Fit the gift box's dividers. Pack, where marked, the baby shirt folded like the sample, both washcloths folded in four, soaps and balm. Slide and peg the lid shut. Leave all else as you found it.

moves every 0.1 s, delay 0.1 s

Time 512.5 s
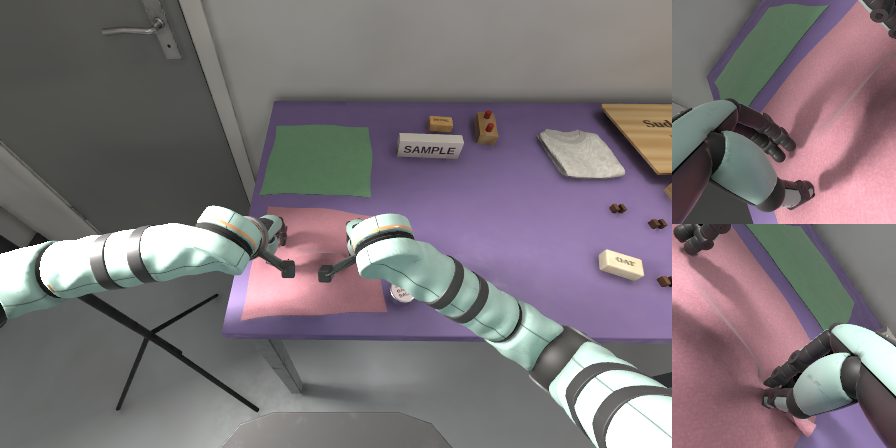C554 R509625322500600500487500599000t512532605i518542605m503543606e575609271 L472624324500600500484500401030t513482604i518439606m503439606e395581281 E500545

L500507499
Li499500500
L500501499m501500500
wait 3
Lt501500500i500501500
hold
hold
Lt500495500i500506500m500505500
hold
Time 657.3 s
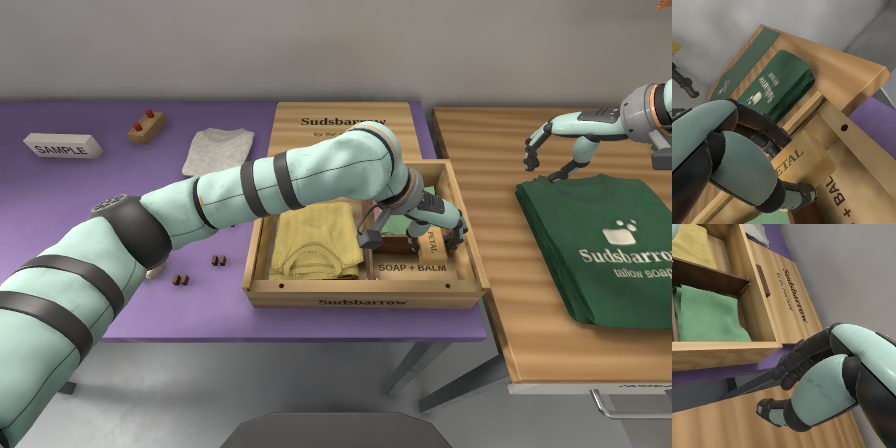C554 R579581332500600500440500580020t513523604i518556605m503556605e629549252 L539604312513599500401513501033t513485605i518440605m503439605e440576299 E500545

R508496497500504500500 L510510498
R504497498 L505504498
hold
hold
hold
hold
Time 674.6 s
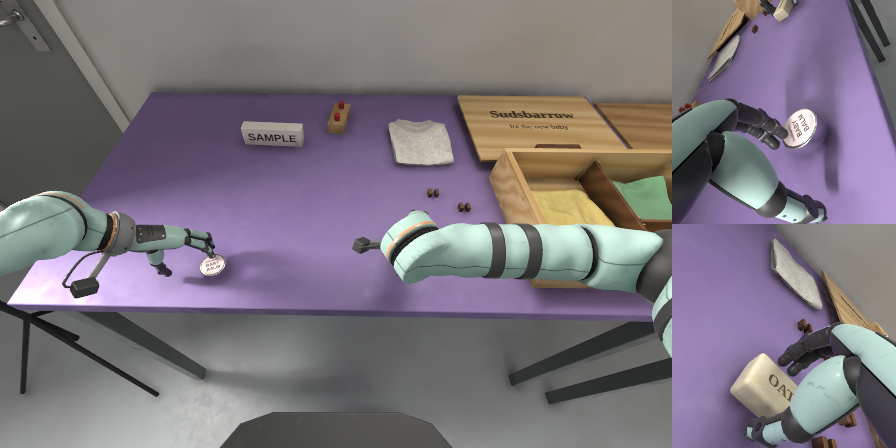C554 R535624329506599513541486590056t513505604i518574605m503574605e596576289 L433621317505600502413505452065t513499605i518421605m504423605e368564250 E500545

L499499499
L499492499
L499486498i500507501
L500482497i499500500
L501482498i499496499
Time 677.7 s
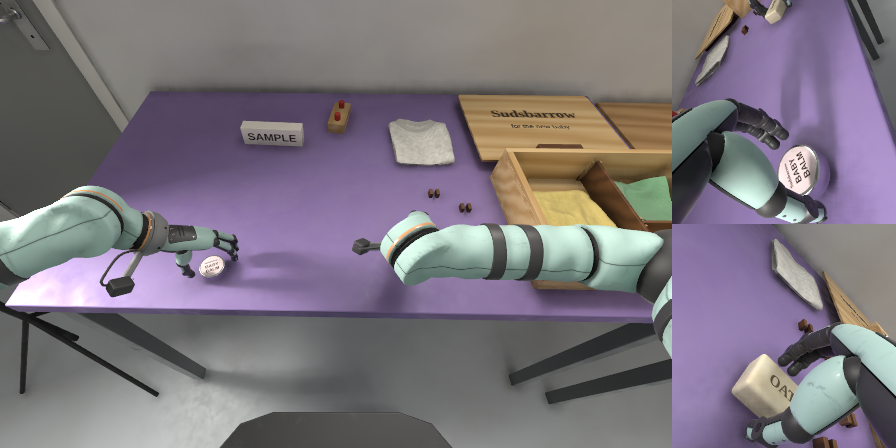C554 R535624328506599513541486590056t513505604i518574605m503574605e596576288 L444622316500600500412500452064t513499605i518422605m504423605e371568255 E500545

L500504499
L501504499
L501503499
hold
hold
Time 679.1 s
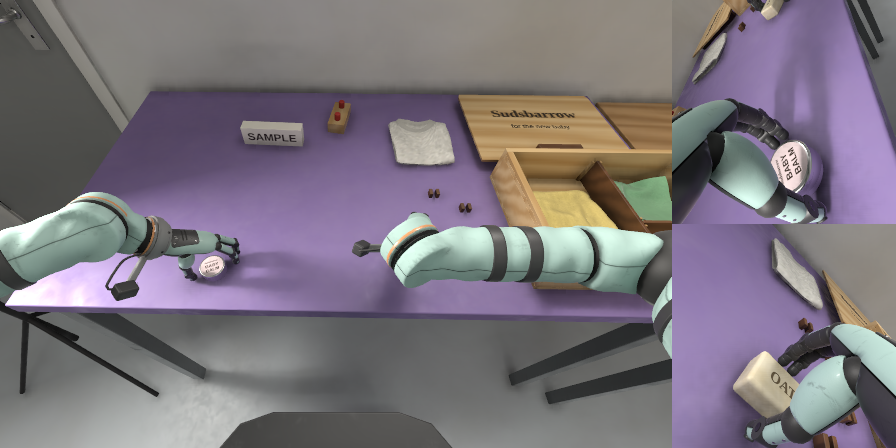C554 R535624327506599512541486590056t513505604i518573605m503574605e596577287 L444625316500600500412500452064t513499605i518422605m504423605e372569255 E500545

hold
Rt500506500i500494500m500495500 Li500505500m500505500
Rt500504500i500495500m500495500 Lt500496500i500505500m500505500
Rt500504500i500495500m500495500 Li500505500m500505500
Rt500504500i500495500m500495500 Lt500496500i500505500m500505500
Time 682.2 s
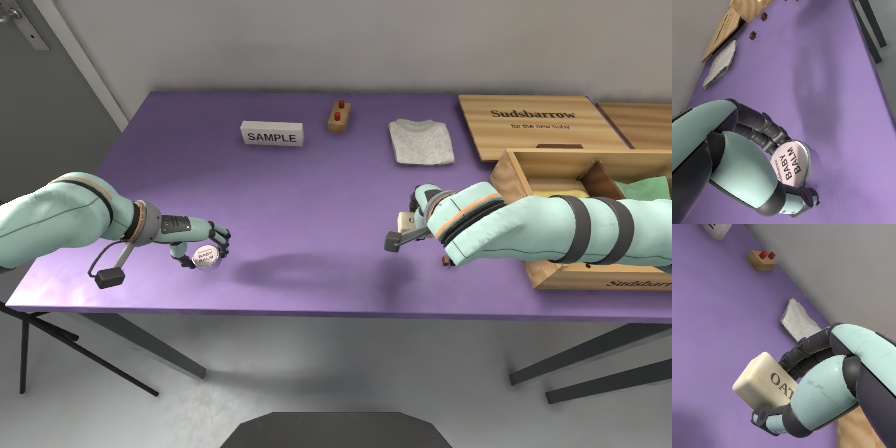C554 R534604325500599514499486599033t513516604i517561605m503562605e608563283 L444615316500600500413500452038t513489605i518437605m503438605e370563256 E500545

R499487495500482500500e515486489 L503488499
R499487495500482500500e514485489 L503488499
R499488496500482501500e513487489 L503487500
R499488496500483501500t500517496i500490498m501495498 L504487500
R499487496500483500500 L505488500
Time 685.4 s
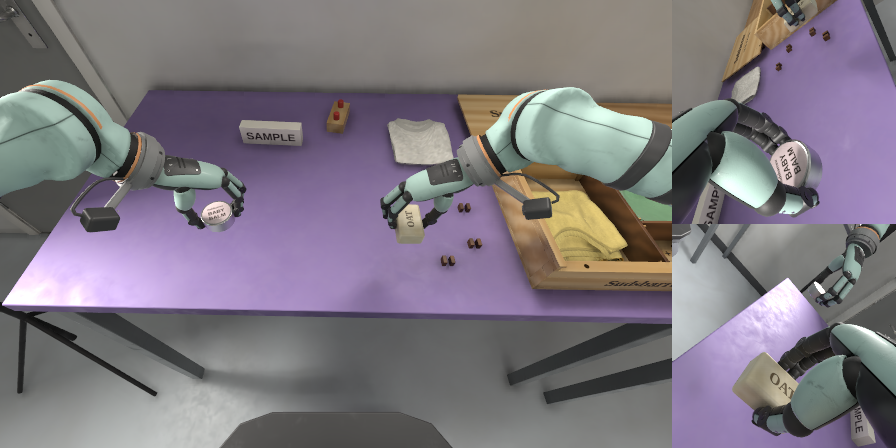C554 R527592317486599500401486501033t512516605i518561605m504562605e619554277 L457589318501600500413501451038t513489605i518437605m503438605e378553268 E500545

B502464499
B502457499
L501498499500499500500 B502450499
B502445499
B502440499
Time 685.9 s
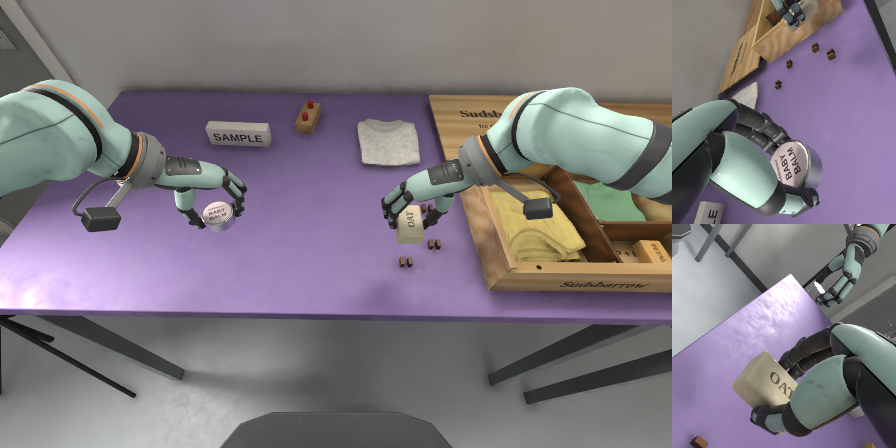C554 R527593317486599500401486501033t514516605i518562605m504562605e617554277 L457589318501600500413500450038t513489605i518437605m503438605e376553267 E500545

B502436499
B503433499
Rt500517496 B503431499
B503431499
B503432499
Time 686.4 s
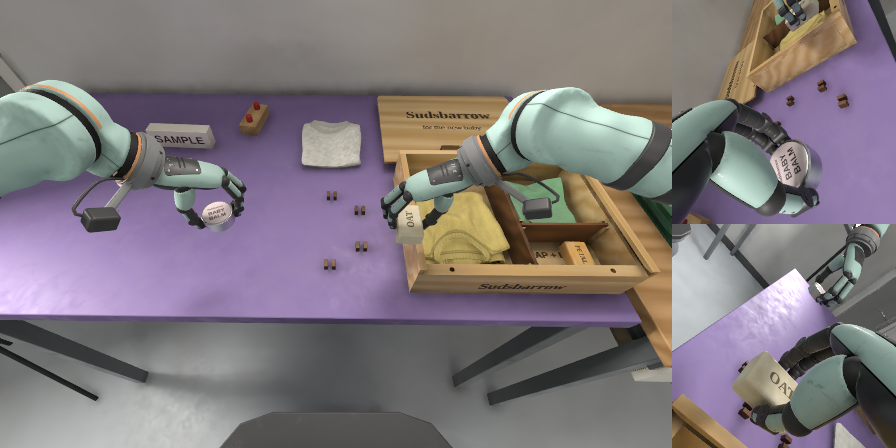C554 R527593317486599500401486501033t514516605i518562605m504562605e619554277 L456589318501600500413500450038t513489605i518437605m503438605e379553267 E500545

B502433499
B502435499
B502438498
B502443498
Lt500483497m501506499 B502448499
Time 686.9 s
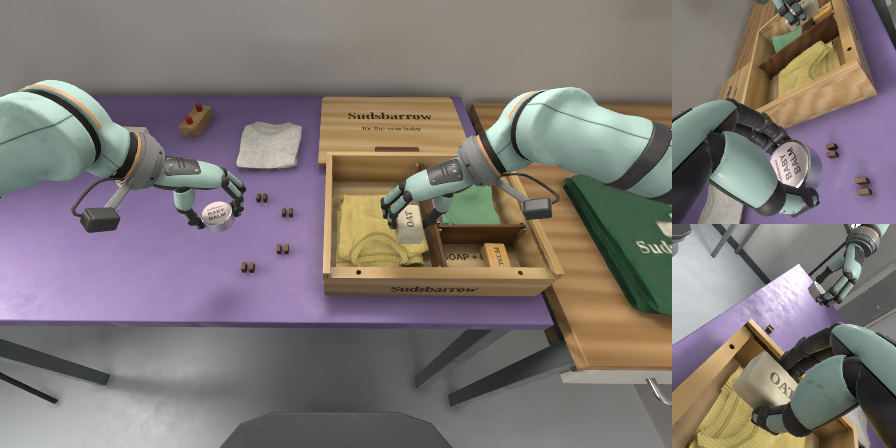C554 R527592317485599500401485501033t513516605i518562605m504562605e615554277 L456589318500600500413500450038t513489605i518437605m503438605e374553267 E500545

B502454500
B502462500
B501469499
B501477499
B501485500
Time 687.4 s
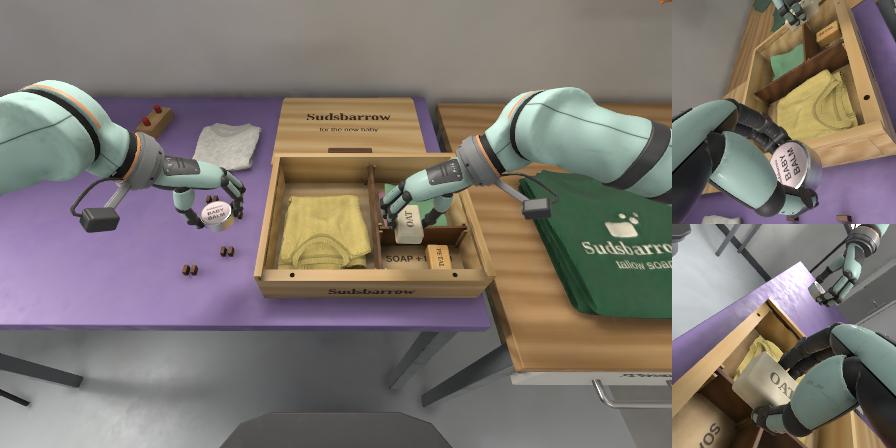C554 R526593317485599500401485501033t513516605i518562605m504562605e614554277 L456589318500600500413500450038t512489604i518438605m504438605e374553267 E500545

B500493500
hold
hold
hold
hold
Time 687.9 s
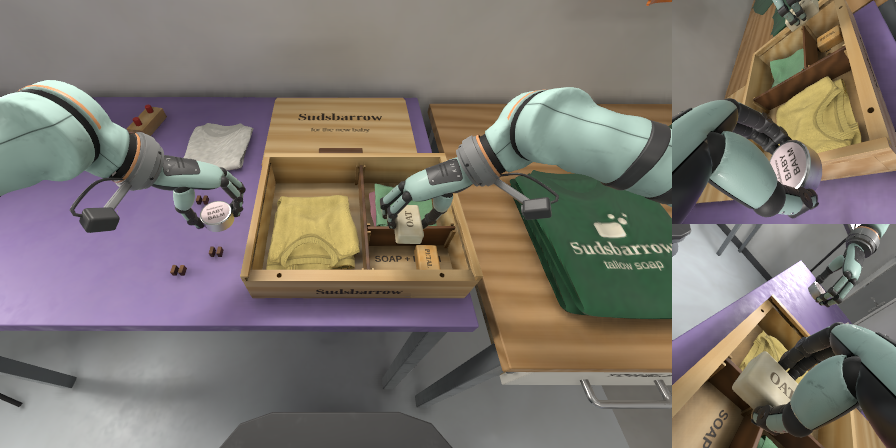C554 R527592317486599500401486501033t513516605i518562605m504562605e616554277 L457589318501600500413500450038t512489604i518438605m504438605e375553267 E500545

hold
R501503499
R500508499
R500513499
R500518499 Lt502482497
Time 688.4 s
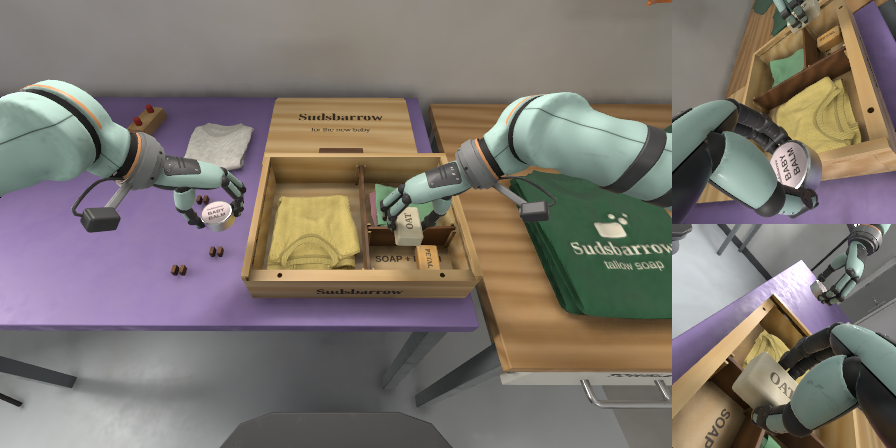C554 R527595317486599500401486501033t513516605i518562605m504562605e615556277 L456589318500600500413500450038t512489604i518438605m504438605e375553267 E500545

R500521499
R501524499
R501524499
R501524499
R500522499t500516496
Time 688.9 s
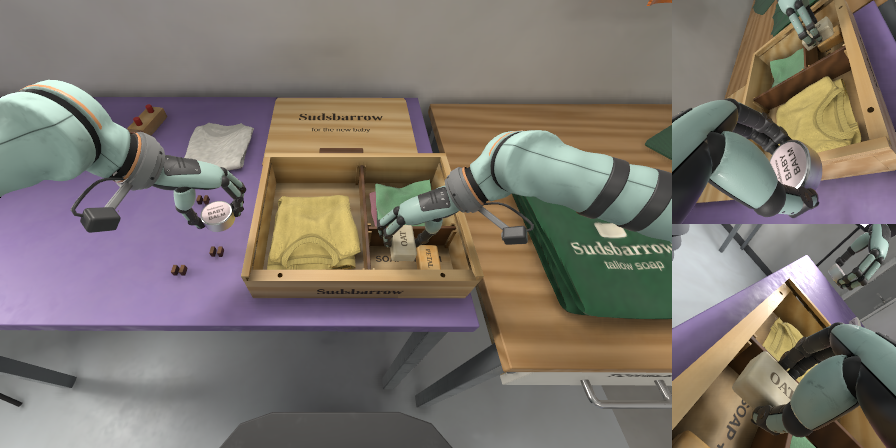C554 R527609317485599500401485501033t513516605i518562605m504562605e614564276 L456589318500600500413500450038t512489604i518438605m504438605e375553267 E500545

R500519499
R500514499
R500510499
R500505499
hold
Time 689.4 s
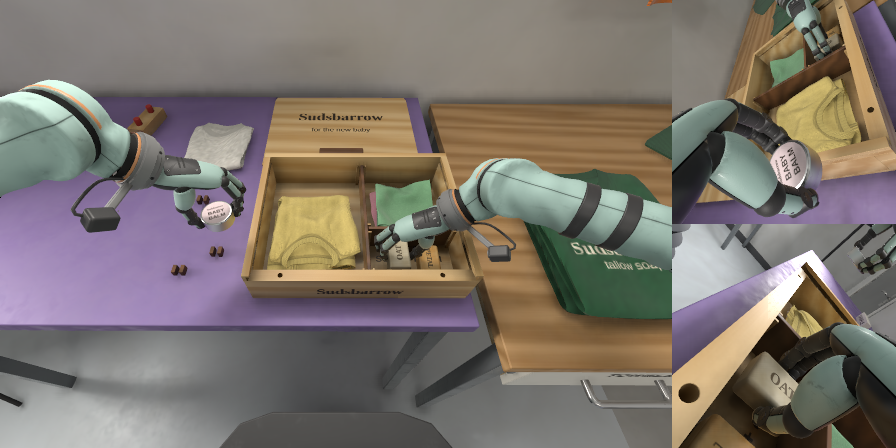C554 R527618317485599500401485501033t513516604i518561605m504562605e613569275 L456589318500600500413500450038t512489604i518438605m504438605e375553267 E500545

hold
hold
R500499499
R500501499
R500503499 Lt503482497
R500503499
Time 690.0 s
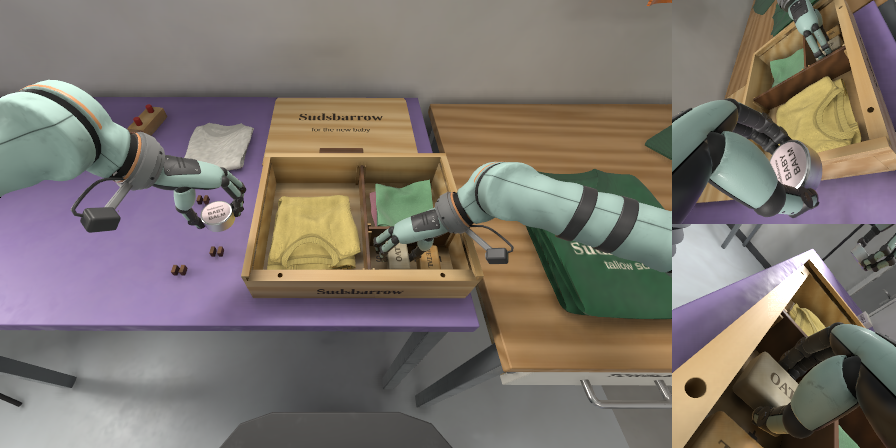C554 R527619317486599500401486501033t513516604i518561605m504562605e613570275 L456589318501600500413500450038t513489604i518438605m504438605e375553267 E500545

R500504499500499499500
R501503499
R503501499
R505501499
R506500499
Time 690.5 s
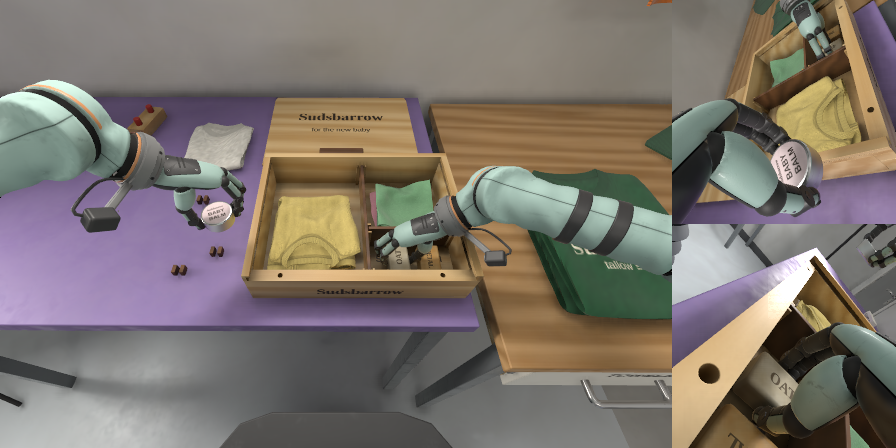C554 R528621317486599500401486500033t512516604i518562605m504562606e613570275 L457589318501600500413500450038t514489604i518438605m504438605e375553267 E500545

R500498499
R498499499
Lt500482497
R500499499
hold
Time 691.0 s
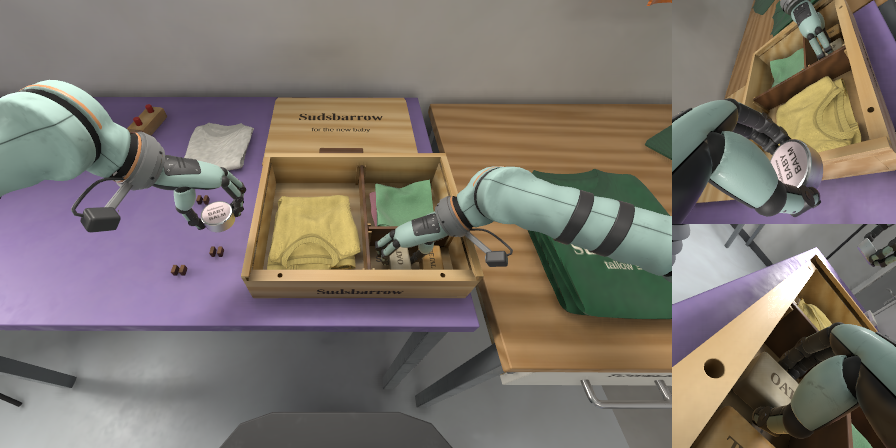C554 R528621317487599500401487500033t512516604i518561605m504562606e613570275 L456589318500600500413500450038t514489604i518438605m504438605e375553267 E500545

hold
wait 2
R501497500
R502496500
R504496499
R506497499501500501500
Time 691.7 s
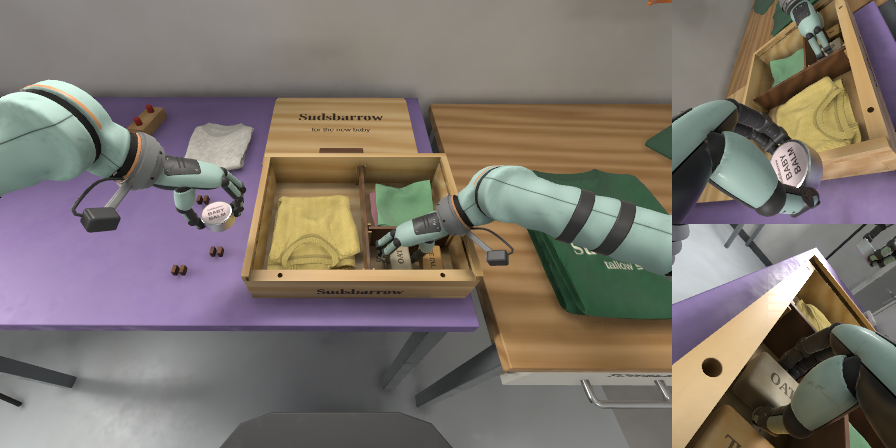C554 R528621317486599500401486500033t512516604i518561605m504562606e613570275 L456589318501600500413500450038t513489604i518438605m504438605e375553267 E500545

R506498499
R506499499500501500500
R506499499t502516497
R506498499
R506498499
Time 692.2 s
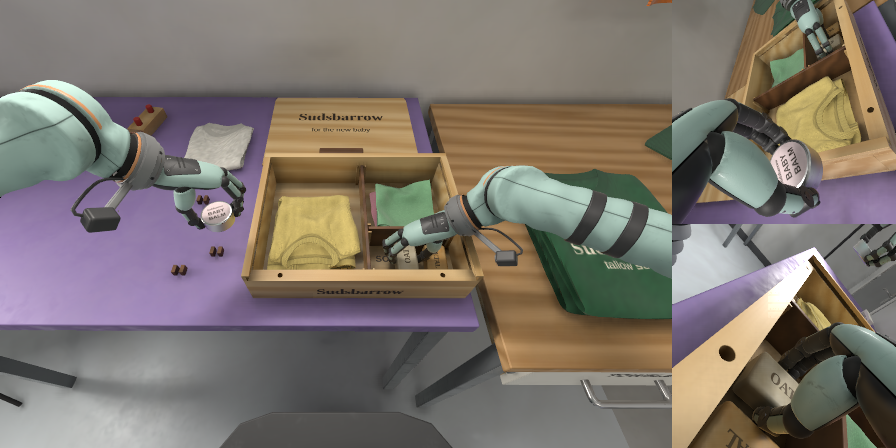C554 R532620317486599500401486501033t513516604i518561605m504562606e616569273 L456589318501600500413500450038t513489604i518438605m504438605e375553267 E500545

R506499499
R506499499
R505499499
R504499499
R503498499
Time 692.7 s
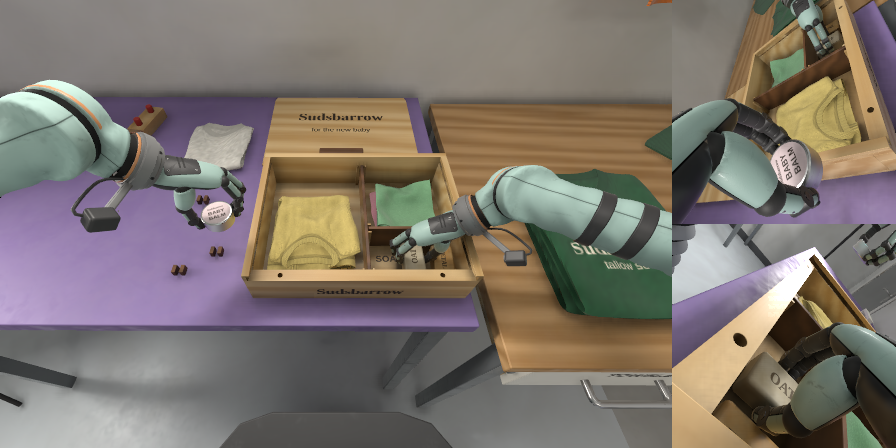C554 R535620317486599500401486501033t513516604i518562605m504562606e617569271 L456589318501600500413500450038t513489604i518438605m504438605e375553267 E500545

hold
R501499500
hold
hold
R494499499
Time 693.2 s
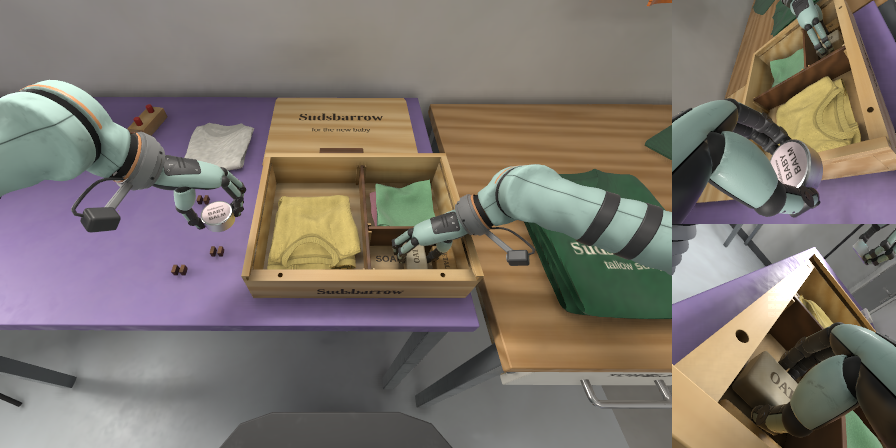C554 R535620317486599500401486501033t514516604i518562605m504562606e617569271 L457589318501600500413500450038t513489604i518438605m504438605e375553267 E500545

R489499498
R486499498500499500500
R486500499
R487502499
R489503498
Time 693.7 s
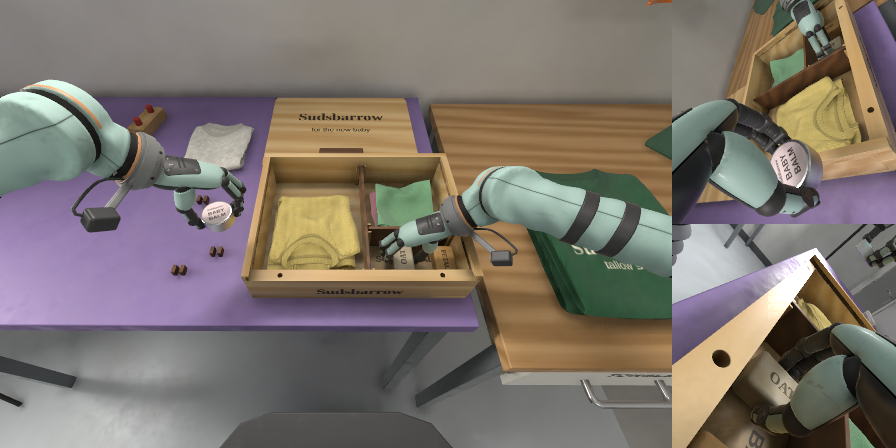C554 R528622317486599500401486500033t514516605i518562605m504562606e613571275 L457589318501600500413500450038t513489604i518438605m504438605e375553267 E500545

R493502498
hold
Lt500482497m500506498
hold
R500498499
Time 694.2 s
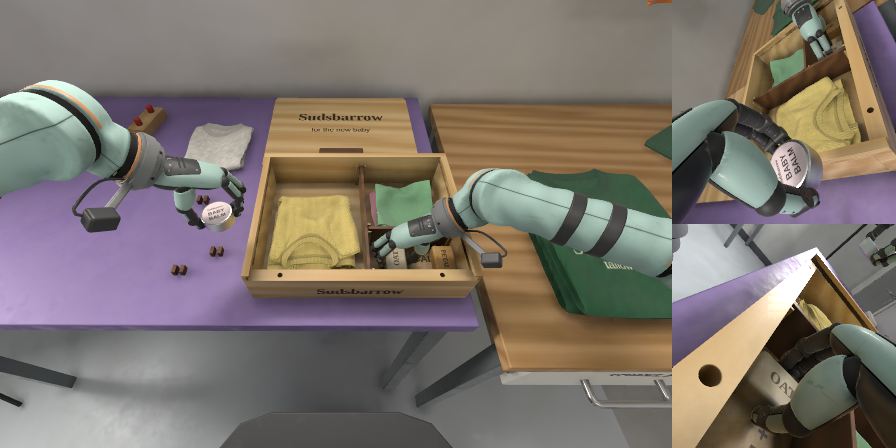C554 R526622317486599500401486500033t513516605i518562605m504562605e612572276 L456589318500600500413500450038t513489604i518438605m504438605e375553268 E500545

hold
R500499499
hold
R500498499t500516496i500490498
hold
hold
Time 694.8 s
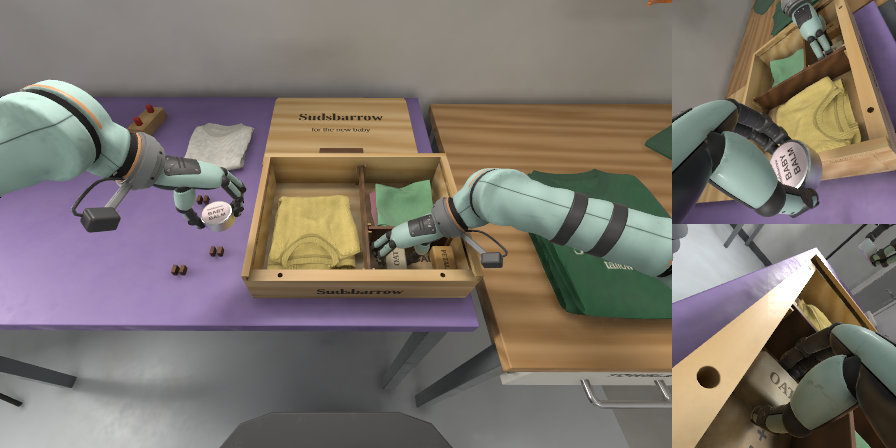C554 R526622317486599500401486500033t513516604i518562605m504562605e612571275 L456589318500600500413500450038t513489604i518438605m504438605e375553267 E500545

hold
Rt500516497
Rt500508499i500495499m500497499
Rt501500500i500501500m500501500
Rt500499500
Rt500499500i500502500m500502500
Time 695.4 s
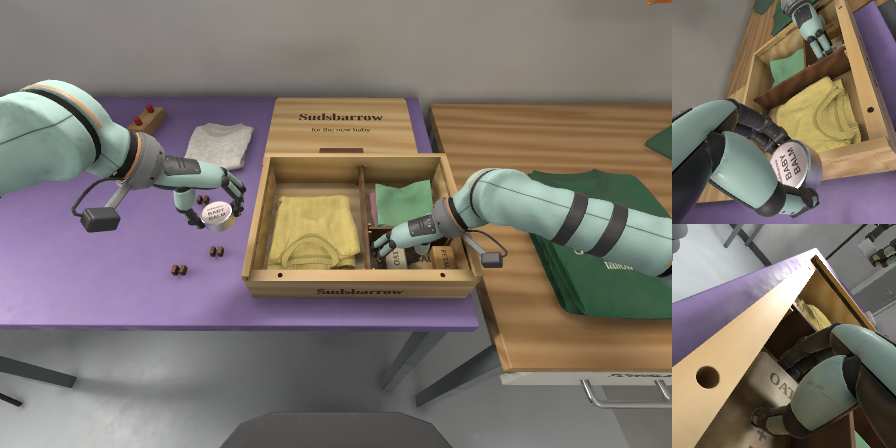C554 R526622317486599500401486500035t513514605i518563605m504563606e612571275 L456589318500600500413500450038t513489604i518438605m504438605e375553267 E500545

Rt500498500i500502500m500502500
hold
hold
Rt500501500
Rt500501500
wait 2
R500494499500500499500
R500490499500500498500
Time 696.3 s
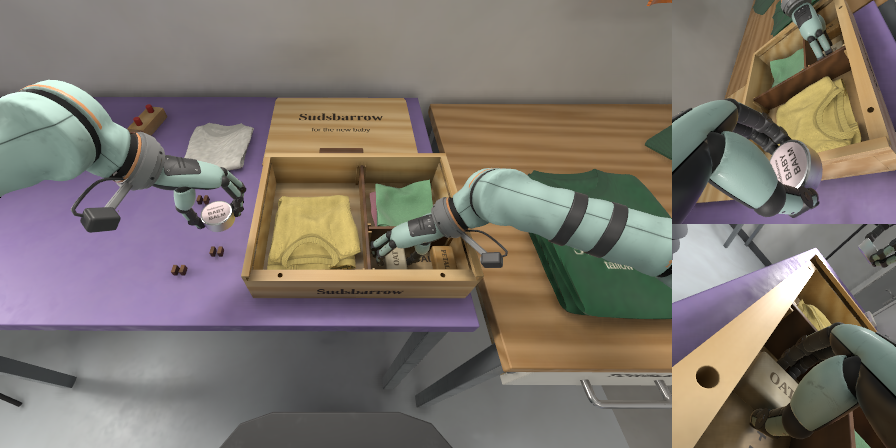C554 R526622317486599500401486500039t513513604i518565605m504565606e612571276 L457589318501600500413500450038t513489604i518438605m504438605e375553267 E500545

R501487499500500498500
R500487499500500498500
R500491499
hold
R500498499
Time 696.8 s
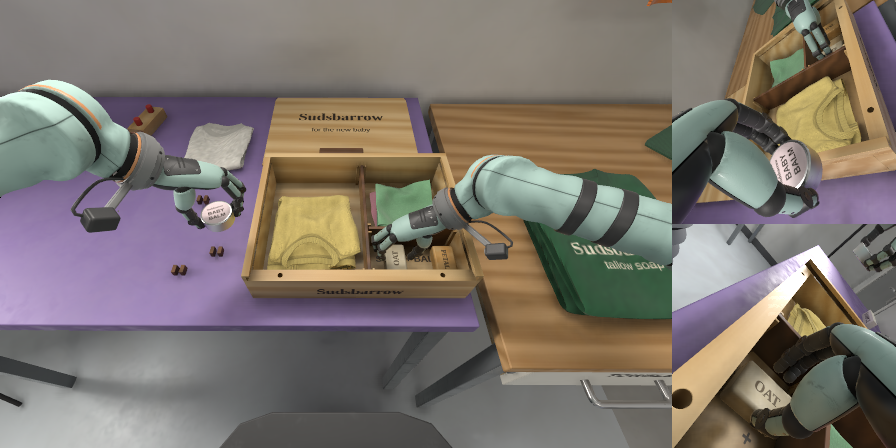C554 R527617317489599500401489500039t513513604i518565605m504565606e613567277 L457589318501600500413500450038t513489604i518438605m504438605e375553267 E500545

hold
Rt500503500i500497500m500497500
R501499499500500499500t500509500i500491500m500491500
R503499499t500512500i500488500m500487500
R505498499500500499500t500512500i500488500m500487500
R506498499500500498500t500511500i500494500m500494500
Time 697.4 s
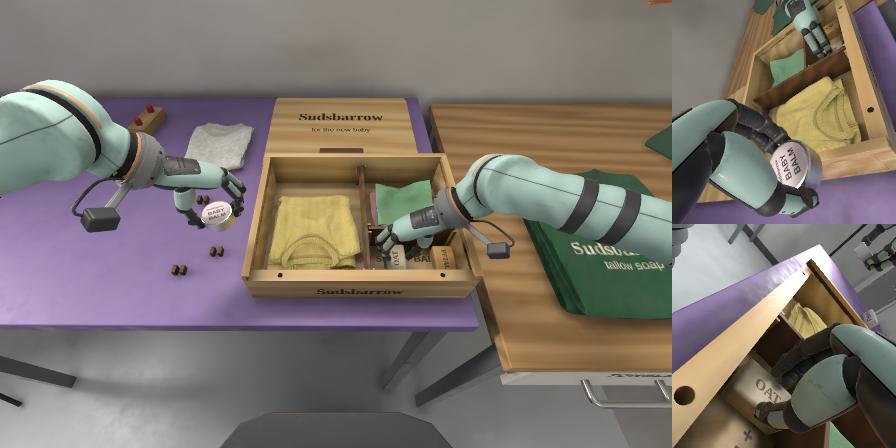C554 R528617317491600500400491500017t513524605i518554606m504554606e613567277 L457589318501600500413500450038t513489604i518438605m504438605e375553267 E500545

R506499499t500503500i500494500m500494500
R507499499500500498500t500504500
R507498499500500498500t500503499i499496499m500497499
R507498499500500498500t500502500i500498500
R508499499500501498500
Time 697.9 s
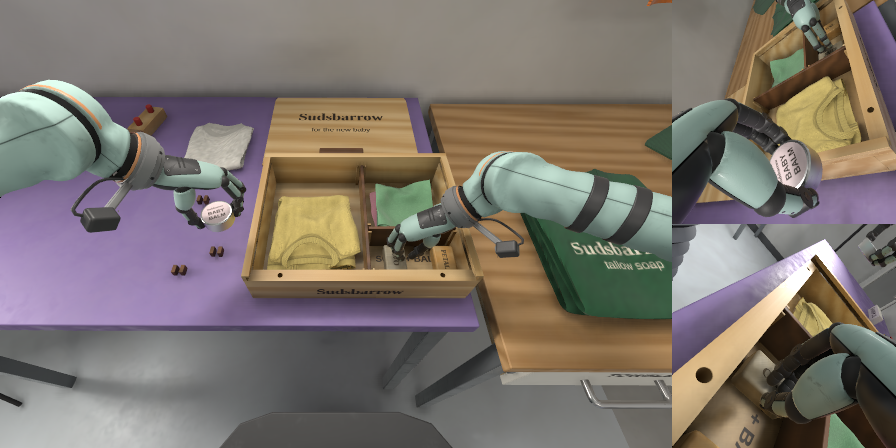C554 R531617317494600500400494500005t513530604i518548605m504548605e614565276 L456589318501600500413500450038t513489604i518438605m504438605e375553267 E500545

R508499499500501498500
R507498499500500497500
R507498499
R506499499500500498500
R506499499500500498500
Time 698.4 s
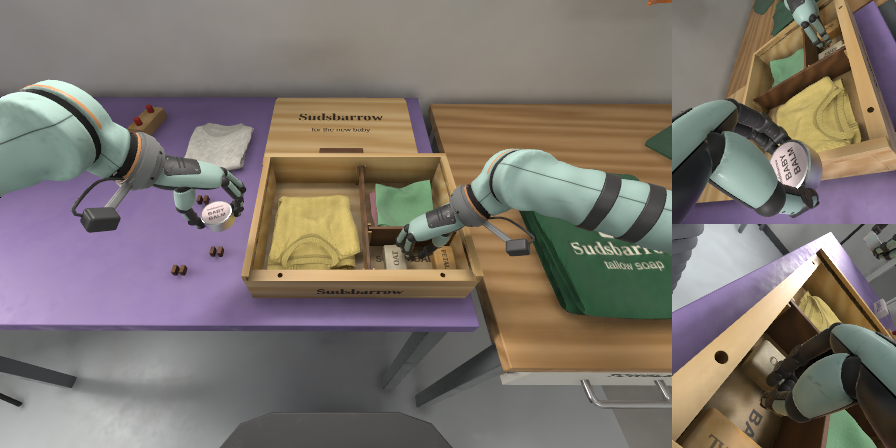C554 R535617317498600500400498501005t513530605i518548606m504548605e616563275 L456589318501600500413500450038t512489604i518438605m504438605e375553267 E500545

R505498499
R503499499500500499500
R502499499
hold
hold
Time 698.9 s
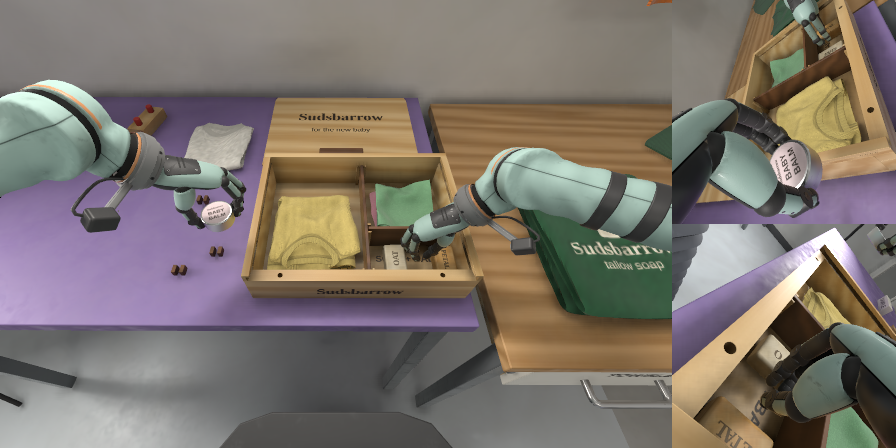C554 R537617317500600500400500501005t513530605i518548606m504548605e617562274 L456589318500600500413500450038t512489604i518438605m504438605e375553267 E500545

Lt502483497
hold
R500500499
R500502499
R500503499
R500504499
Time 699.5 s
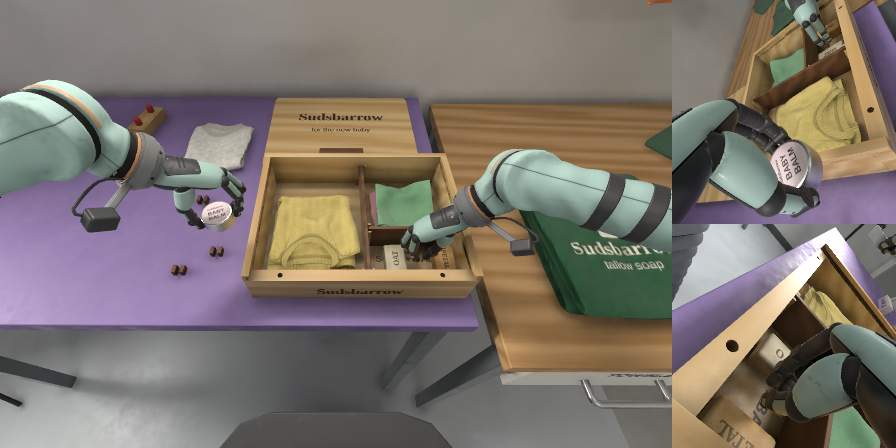C554 R537618317500600500400500501005t513530605i518548606m504548605e616563274 L456589318500600500413500450038t513489604i518438605m504438605e375553267 E500545

R500504499
R499504499501500500500
R499504499
R499503498
R497503499
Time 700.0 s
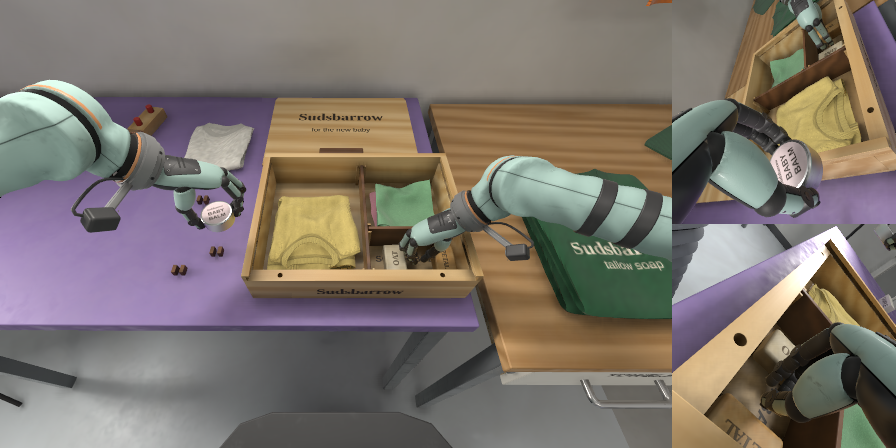C554 R537621317500600500400500501004t513530605i518548606m504546604e616565274 L456589318500600500413500450038t513489604i518438605m504438605e375553268 E500545

R495501499m500502502
R494499499
R494499499
R494499499t500501500
R494498499m500501500
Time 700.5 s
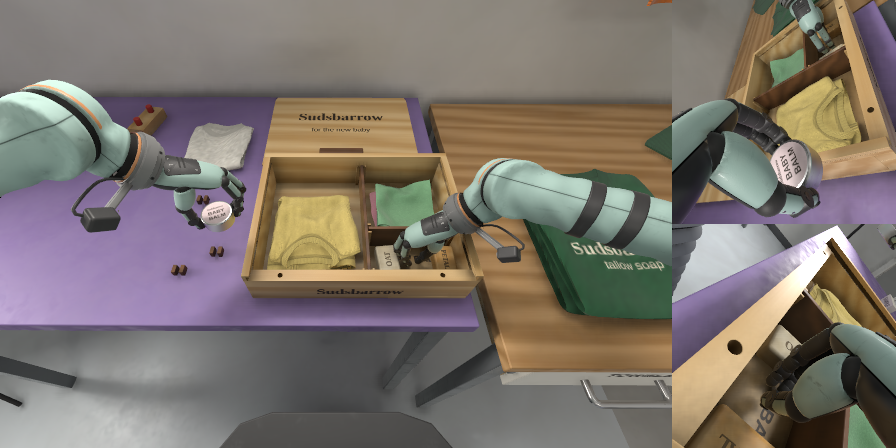C554 R534621317500600500400500501005t513530605i518548606m504548606e614566276 L457589318500600500413500450038t513489604i518438605m504438605e375553267 E500545

R494498499
R494499499
R495499499
R495499499
R495499499m500500499
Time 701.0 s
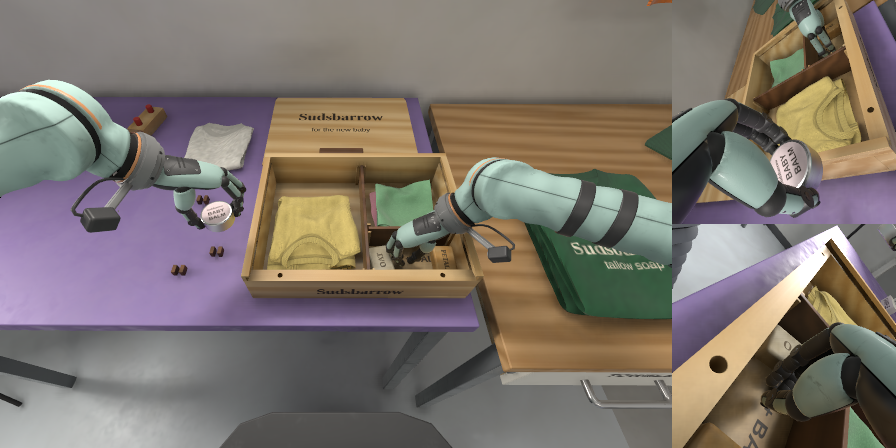C554 R531621317500600500400500501004t513531605i518548606m504547605e613567277 L456589318500600500413500450038t513489604i518438605m504438605e375553267 E500545

R495498499 Lt500482497
R494498499
R495499499500499500500m499505502
hold
Rm499506503
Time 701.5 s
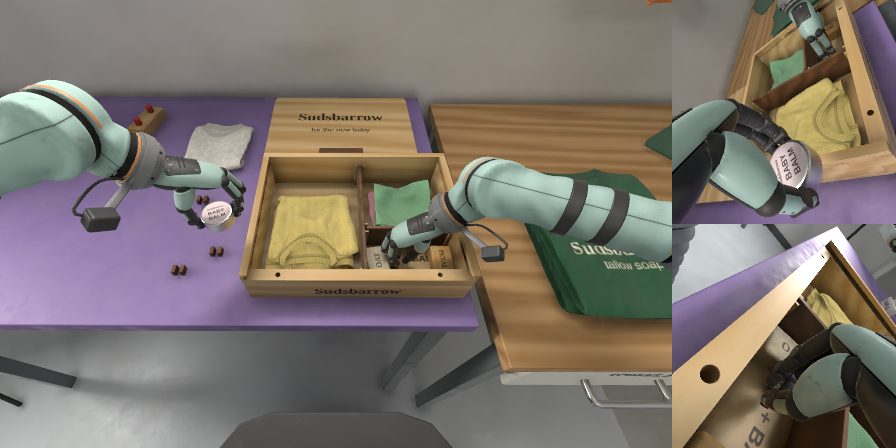C554 R529621317500600500400500500003t513531605i518548606m503545604e611567279 L456589318500600500413500450038t513489604i518438605m504438605e375553267 E500545

Rm499506503
Rm500506502
hold
hold
hold
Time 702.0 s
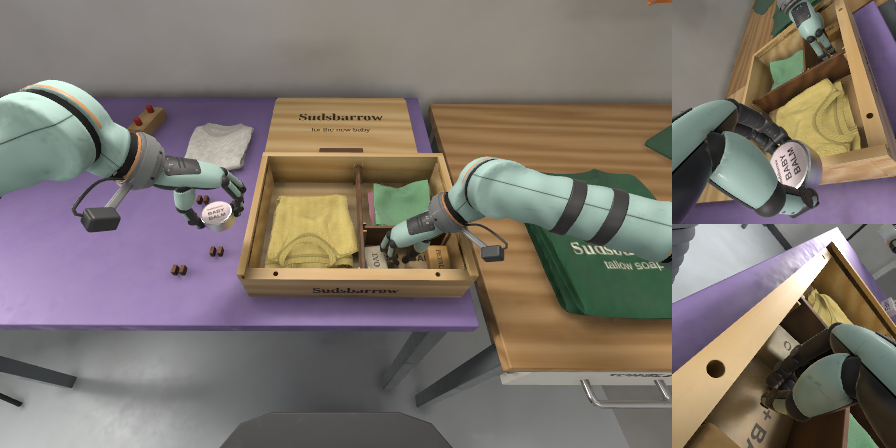C554 R529621317500600500400500500004t513531605i518548606m503548605e611567279 L456589318500600500413500450038t512489604i518438605m504438605e375553267 E500545

hold
hold
hold
Rm500502501
hold
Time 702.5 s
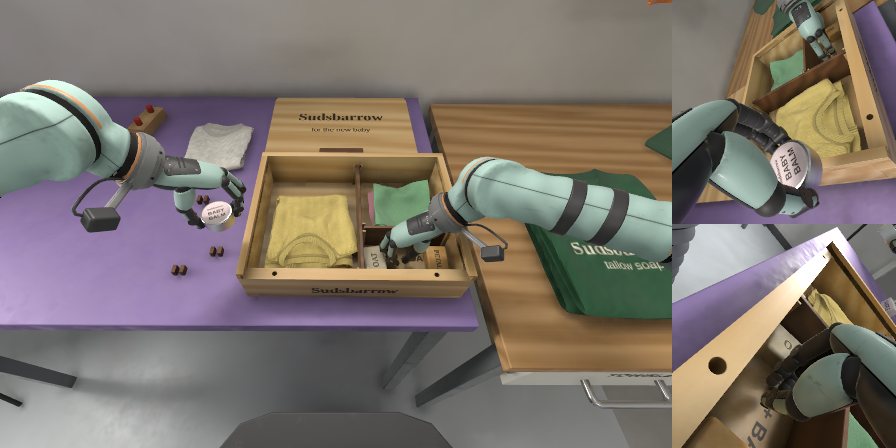C554 R529621317500600500400500500005t513531605i518548606m503550606e611567279 L456589318500600500413500450038t512489604i518438605m504438605e375553267 E500545

Rm500501501
hold
Rm500499500
R502495499
R505488499
R508480499500502500500m500499499
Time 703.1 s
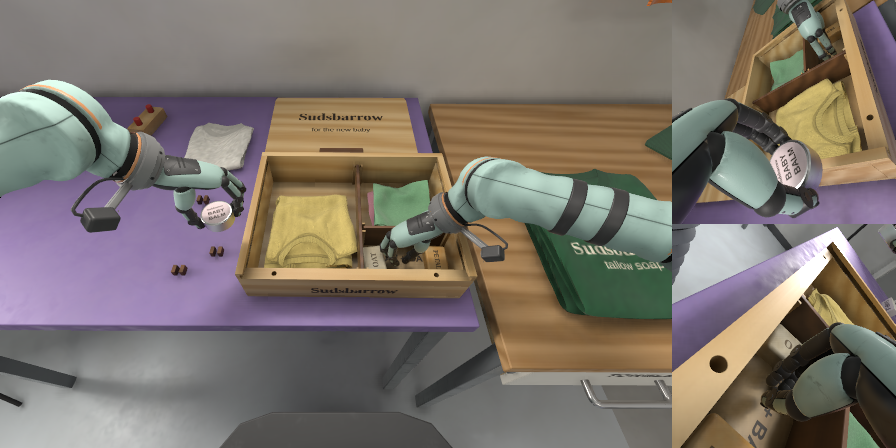C554 R529620317500600500400500500005t513531605i518548606m503549606e612566278 L457589318501600500413500450038t512489604i518438605m504438605e375553267 E500545

R509473500500503500500m500499499
R510467500500504500500
R511464501500506500500m500499500
R517467503499508500500
R524472507499511500500
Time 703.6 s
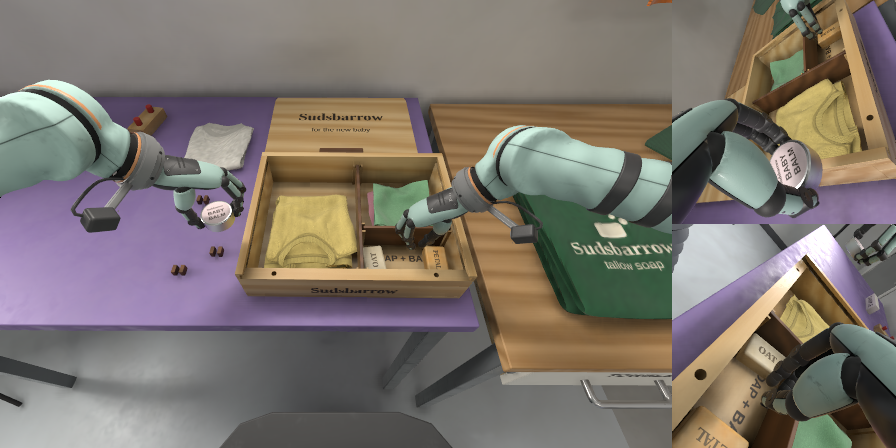C554 R534606317500600500400500507004t513531605i518548606m503548605e616557276 L456589318501600500413500450038t512489604i518438605m504438605e375553267 E500545

R529478510500513500500
R533483513500514500500
R534486514500515500500
R534486513500515500500
R534486513500515500500
